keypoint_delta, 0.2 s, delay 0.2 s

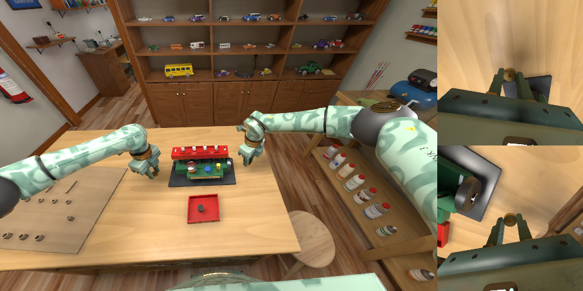R 133 520 404, 0 100 0, 72 0 70, 27. L -273 522 344, 0 100 0, 32 0 95, 27. Base. Camera 592, 0 72 70, 100 0 0

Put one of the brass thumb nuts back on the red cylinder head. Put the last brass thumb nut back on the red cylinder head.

R456415498513500502487501498 L536417523492500473509499524 B500500500
